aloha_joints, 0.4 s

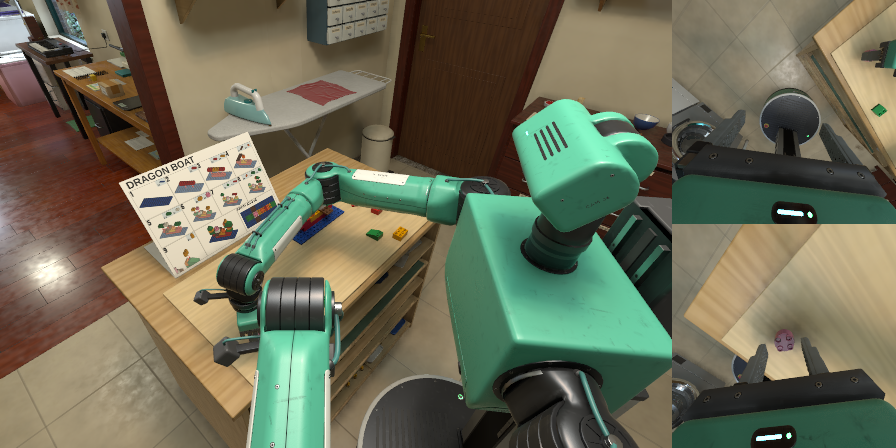R joints 81 22 -87 96 82 -91 53, 574 -35 51, 0 0 -100, 35 -94 0, 49. L joints 101 48 -76 128 -70 103 -91, 412 178 252, 0 0 -100, 10 -99 0, 110. Torso joints 555. Base. Camera 354 414 792, 6 -76 -65, -99 -10 3
[1.768, 0.830, -1.325, 2.231, -1.220, 1.791, -1.584, 1.00, 1.419, 0.388, -1.511, 1.669, 1.429, -1.588, 0.918, 0.45, 0.555, 0.000, 0.000, 0.000]

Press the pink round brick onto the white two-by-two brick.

[1.767, 0.830, -1.325, 2.231, -1.220, 1.791, -1.584, 1.00, 1.419, 0.394, -1.510, 1.674, 1.428, -1.588, 0.916, 0.45, 0.555, 0.000, 0.000, 0.000]
